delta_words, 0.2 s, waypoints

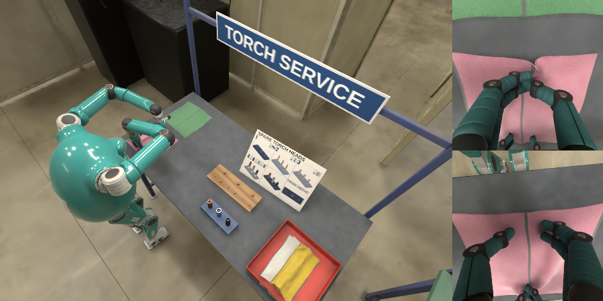R -566 1299 946, -1 100 1, -69 -1 72, 42, tips 0 -30 145, 12 29 146, -12 29 147. L -428 1301 1061, -1 100 0, 67 1 -74, 0, tips 0 -1 140, 12 0 143, -12 -3 144. Base. Camera 2166, 0 82 58, 100 0 0

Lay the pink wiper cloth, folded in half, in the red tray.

R down 2 near 1 tipaway 0 close 27t500517496i500488498m500487497 L right 0 cw 1t500487493i500511495m500513494 B500500500
